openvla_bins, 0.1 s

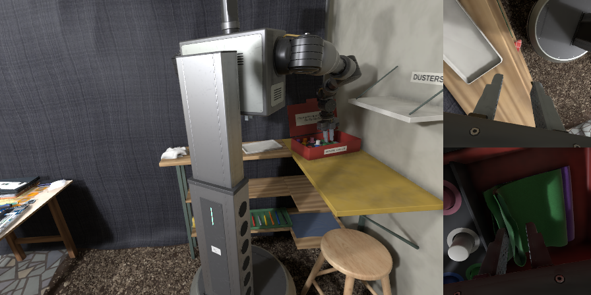R 627 -48 1334, 23 90 38, 95 -30 13, 24. L 150 -166 1246, 9 93 36, -58 34 -74, 37. Base. Camera 548, -8 -93 -36

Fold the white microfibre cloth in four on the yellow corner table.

127 124 126 127 127 130 56 128 128 128 128 128 128 86 128 128 128
